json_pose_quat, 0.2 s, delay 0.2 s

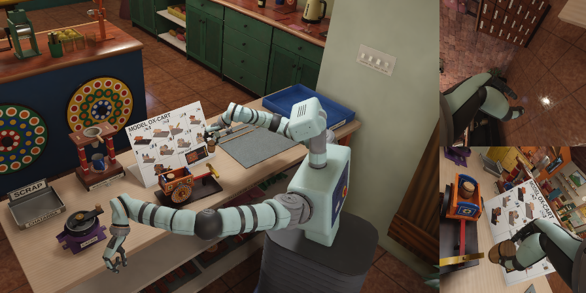R 574 -98 1020, 1 -1 -100, 98 22 0, 19, tips 13 17 104, 13 59 106, 6 37 55. L 500 628 995, -40 0 -92, -15 -99 7, 9, tips 12 -24 104, 13 -55 105, 6 -37 62. Base. Camera -123 1178 2088, 36 -71 -60, -88 -48 4
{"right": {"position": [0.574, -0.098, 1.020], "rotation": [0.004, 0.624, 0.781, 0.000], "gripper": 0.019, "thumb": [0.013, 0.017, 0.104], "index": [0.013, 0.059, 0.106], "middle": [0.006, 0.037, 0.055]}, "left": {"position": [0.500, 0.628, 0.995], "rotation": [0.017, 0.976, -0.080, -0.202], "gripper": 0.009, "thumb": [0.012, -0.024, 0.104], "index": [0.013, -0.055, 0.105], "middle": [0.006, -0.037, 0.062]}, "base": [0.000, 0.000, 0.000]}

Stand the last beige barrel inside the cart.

{"right": {"position": [0.603, -0.003, 1.026], "rotation": [0.007, 0.618, 0.786, 0.005], "gripper": 0.004, "thumb": [0.014, 0.025, 0.103], "index": [0.014, 0.050, 0.104], "middle": [0.005, 0.037, 0.056]}, "left": {"rotation": [0.017, 0.976, -0.080, -0.203], "thumb": [0.012, -0.025, 0.103]}}
